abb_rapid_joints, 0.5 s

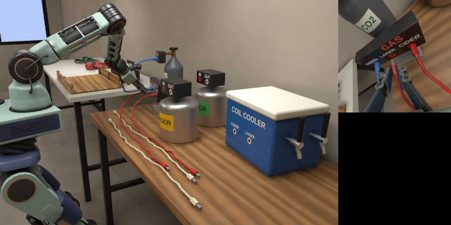R joints 9 62 53 98 60 -46 139, 682 265 127, 70 10 -71, -31 -85 -43, 17. Torso joints 355. Base. Camera -205 -1123 542, 58 75 -32, 79 -61 -1
MoveAbsJ [9.3,62.0,53.0,98.4,59.6,-46.5,139.3], vmax, fine, tool0;
g_MoveTo 16.7;
Set_torso [355.2];
Set_base [0.0,0.0,0.0];

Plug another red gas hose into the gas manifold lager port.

MoveAbsJ [9.1,62.3,52.8,97.8,59.6,-46.8,139.5], vmax, fine, tool0;
g_MoveTo 0.2;
